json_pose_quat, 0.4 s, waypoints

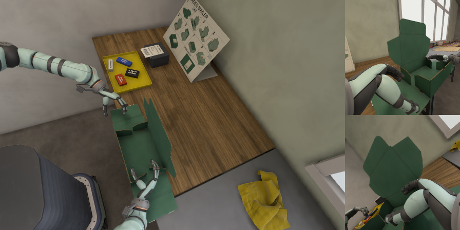R 508 -76 851, -1 100 1, 100 1 9, 65, tips 17 1 105, 18 79 106, 6 78 105. L 477 185 859, -11 -70 -71, -92 33 -19, 64, tips 13 2 104, 17 -74 105, 3 -74 105. Base. Camera 446 -250 1557, 32 42 -85, 90 -41 14
{"right": {"position": [0.508, -0.076, 0.851], "rotation": [0.479, -0.473, -0.523, -0.523], "gripper": 0.065, "thumb": [0.017, 0.001, 0.105], "index": [0.018, 0.079, 0.106], "middle": [0.006, 0.078, 0.105]}, "left": {"position": [0.477, 0.185, 0.859], "rotation": [0.253, 0.500, -0.777, 0.288], "gripper": 0.064, "thumb": [0.013, 0.002, 0.104], "index": [0.017, -0.074, 0.105], "middle": [0.003, -0.074, 0.105]}, "base": [0.000, 0.000, 0.000]}

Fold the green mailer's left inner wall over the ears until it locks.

{"right": {"position": [0.508, -0.076, 0.846], "rotation": [0.483, -0.472, -0.518, -0.525], "gripper": 0.066, "thumb": [0.012, 0.001, 0.105], "index": [0.018, 0.078, 0.106], "middle": [0.004, 0.079, 0.105]}, "left": {"position": [0.455, 0.186, 0.846], "rotation": [0.129, 0.416, -0.831, 0.346], "gripper": 0.051, "thumb": [0.013, -0.007, 0.104], "index": [0.017, -0.070, 0.105], "middle": [0.003, -0.070, 0.105]}}
